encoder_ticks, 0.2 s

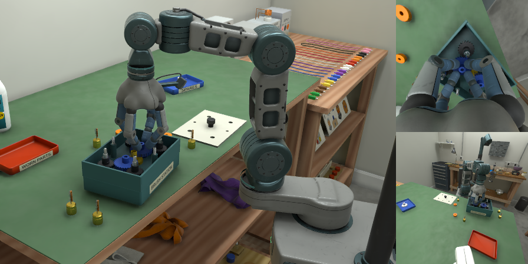R joints -8 -13 -4 94 -1 90 -61, 508 134 1143, -1 0 -100, 12 99 0, 21, tips 0 -20 157, 20 0 157, 0 20 158, -20 0 157. Torso joints 594. Base. Camera 150 1064 1653, 21 -87 -44, -97 -26 5
1957,1898,2007,3115,2039,3074,1356,21,0,-20,157,20,0,157,0,20,158,-20,0,157,594,0,0,2048

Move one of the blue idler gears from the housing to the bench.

1958,1897,2006,3128,2037,3062,1357,22,0,-20,158,20,0,157,0,20,158,-21,0,158,594,0,0,2048
